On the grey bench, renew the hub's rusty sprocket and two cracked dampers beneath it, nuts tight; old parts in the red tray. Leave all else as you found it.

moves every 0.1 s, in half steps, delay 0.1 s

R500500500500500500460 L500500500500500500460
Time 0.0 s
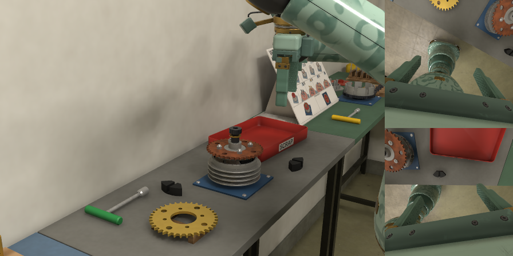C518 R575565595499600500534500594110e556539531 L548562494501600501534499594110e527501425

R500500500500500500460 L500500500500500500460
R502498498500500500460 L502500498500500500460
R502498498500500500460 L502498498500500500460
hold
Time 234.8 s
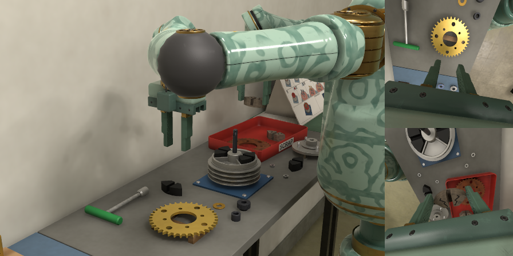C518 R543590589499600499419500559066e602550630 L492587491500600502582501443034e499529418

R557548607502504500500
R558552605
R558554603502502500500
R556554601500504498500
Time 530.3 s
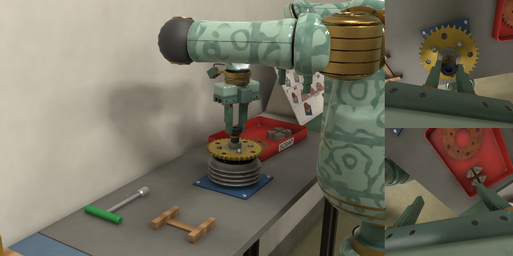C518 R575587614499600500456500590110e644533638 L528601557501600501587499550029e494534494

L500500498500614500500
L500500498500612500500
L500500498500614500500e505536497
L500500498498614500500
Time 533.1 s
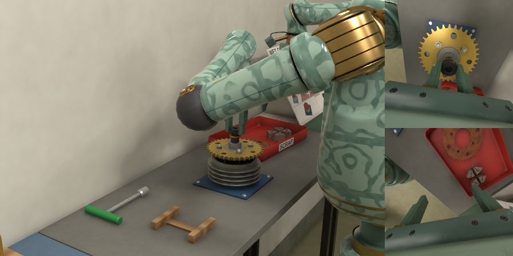C518 R575586614499600500456500590090e644533638 L528601557501600501421500561029e502566491

R500498498
L500498498500498500514
hold
hold
hold
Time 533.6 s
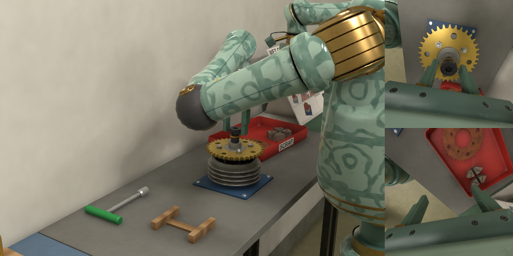C518 R575586614499600500456500590090e644533638 L528601557501600501420500560043e502566491

L500494500
L500476500
L502458500
L502450500e486462510
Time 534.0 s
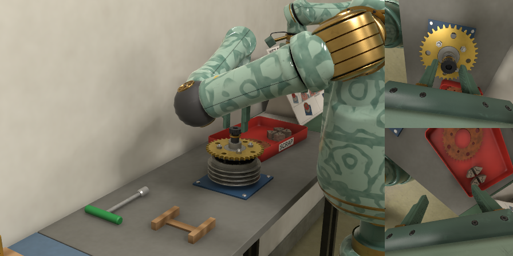C518 R575586614499600500456500590090e644533638 L528598557501600501420500560043e501564491

L494450489500490500540
L477456458500460500540
L460466424500432500535
L448478400500418500500
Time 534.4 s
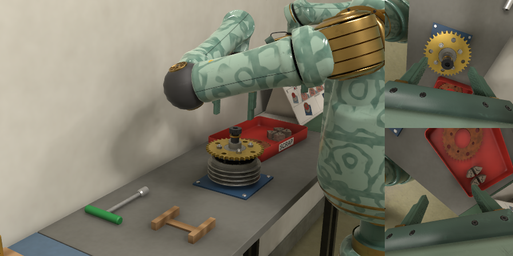C518 R575586614499600500456500590090e644533638 L526589553500600501413500550084e496555489

L443486391500414498500e463466380
L443492389500416498500e477474372
L443496389498416500500e489476372
L443498389498416500500
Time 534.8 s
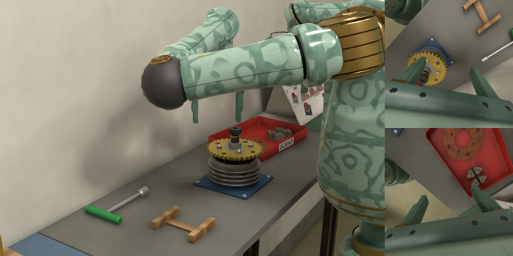C518 R575586614499600500456500590090e644533638 L515586532501600502400501492090e488547465

L443500389498416500500
L442500387498414500500
L445502392498414500500
L453502407498416500500
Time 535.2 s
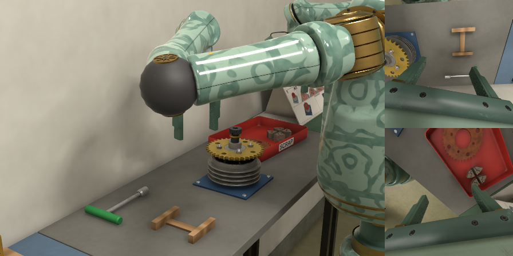C518 R575586614499600500456500590090e644533638 L502586509500600501423501436090e490541437

L462502425500418500500
L471502444500418500500
L480502462498426500500
L491500482498458500500
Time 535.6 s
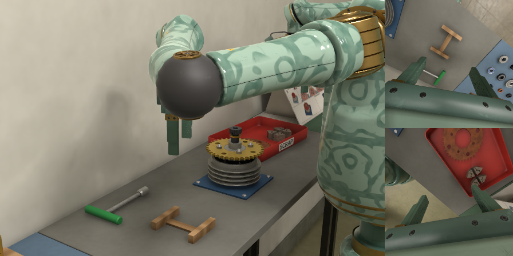C518 R575586614499600500456500590090e644533638 L493587491500600502482502402090e498537419

hold
hold
hold
L500500498500500500500
hold
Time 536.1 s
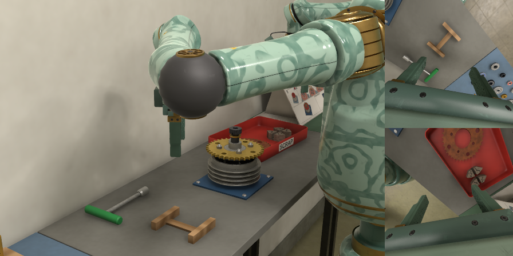C518 R575586614499600500456500590090e644533638 L492587490500600501494501400090e499536418

hold
hold
hold
hold
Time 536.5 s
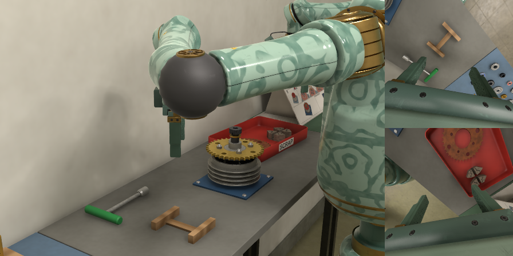C518 R575586614499600500456500590090e644533638 L492587490500600501494501400090e499536417

hold
hold
hold
hold
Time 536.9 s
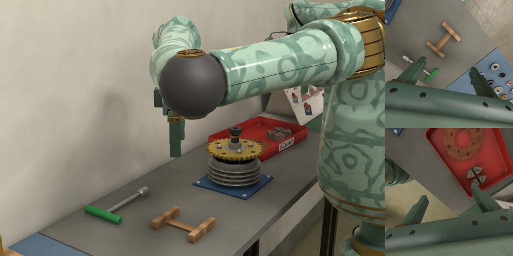C518 R575586614499600500456500590090e644533638 L492587490500600501494501400090e499536417

done
